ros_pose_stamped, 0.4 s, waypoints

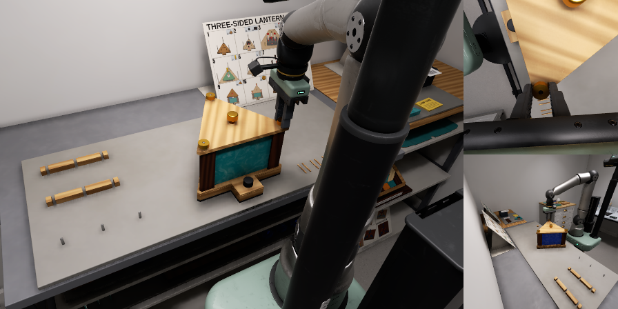R 350 -114 190, 0 0 -100, 99 -15 0, 25. Base. Camera -210 366 660, 66 -40 -63, -48 -88 6
pose: {position: {x: 0.3500, y: -0.1143, z: 0.1902}, orientation: {x: 0.758, y: 0.652, z: -0.001, w: 0.000}}
gripper: {position: 0.0246}
base: {forward: 0.0000, left: 0.0000, turn_left: 0.000}

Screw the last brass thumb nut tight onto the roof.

pose: {position: {x: 0.3499, y: -0.1145, z: 0.1904}, orientation: {x: 0.970, y: 0.244, z: -0.001, w: 0.000}}
gripper: {position: 0.0148}
base: {forward: 0.0000, left: 0.0001, turn_left: 0.000}
